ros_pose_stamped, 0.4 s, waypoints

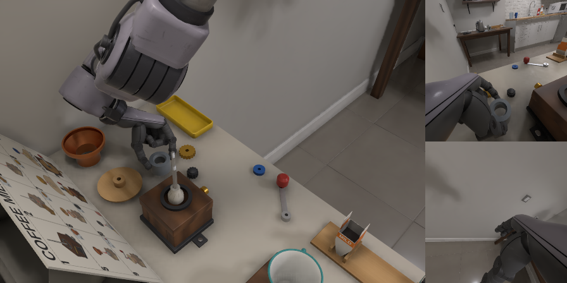R 487 -387 1170, 0 0 -100, 100 0 0, 96, tips 15 -12 123, 26 105 124, 5 106 125, -16 106 122, -40 102 103. L 235 411 804, -42 -19 -89, -54 84 7, 25, tips 14 -17 124, 23 -72 125, 5 -44 69, -11 -40 61, -27 -38 55. Base. Camera -375 383 1455, 70 -11 -70, -13 -99 2
right_pose: {position: {x: 0.4871, y: -0.3865, z: 1.1699}, orientation: {x: -0.707, y: -0.707, z: 0.000, w: 0.000}}
right_gripper: {position: 0.0960}
right_thumb: {thumb_x: 0.0150, thumb_y: -0.0120, thumb_z: 0.1231}
right_index: {index_x: 0.0259, index_y: 0.1054, index_z: 0.1244}
right_middle: {middle_x: 0.0050, middle_y: 0.1063, middle_z: 0.1253}
right_ring: {ring_x: -0.0161, ring_y: 0.1062, ring_z: 0.1217}
right_little: {little_x: -0.0397, little_y: 0.1020, little_z: 0.1032}
left_pose: {position: {x: 0.2345, y: 0.4107, z: 0.8035}, orientation: {x: 0.280, y: -0.930, z: 0.033, w: 0.237}}
left_gripper: {position: 0.0254}
left_thumb: {thumb_x: 0.0139, thumb_y: -0.0172, thumb_z: 0.1240}
left_index: {index_x: 0.0227, index_y: -0.0718, index_z: 0.1254}
left_middle: {middle_x: 0.0050, middle_y: -0.0435, middle_z: 0.0691}
left_ring: {ring_x: -0.0114, ring_y: -0.0402, ring_z: 0.0610}
left_little: {little_x: -0.0271, little_y: -0.0377, little_z: 0.0554}
base: {forward: 0.0000, left: 0.0000, turn_left: 0.000}

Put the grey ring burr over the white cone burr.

right_pose: {position: {x: 0.4868, y: -0.3861, z: 1.1695}, orientation: {x: -0.707, y: -0.707, z: 0.000, w: 0.000}}
left_pose: {position: {x: 0.1991, y: 0.4026, z: 0.8869}, orientation: {x: 0.150, y: -0.959, z: 0.002, w: 0.241}}
left_gripper: {position: 0.0105}
left_thumb: {thumb_x: 0.0170, thumb_y: -0.0292, thumb_z: 0.1230}
left_index: {index_x: 0.0218, index_y: -0.0597, index_z: 0.1227}
left_middle: {middle_x: 0.0050, middle_y: -0.0435, middle_z: 0.0647}
left_ring: {ring_x: -0.0114, ring_y: -0.0407, ring_z: 0.0577}
left_little: {little_x: -0.0271, little_y: -0.0382, little_z: 0.0531}
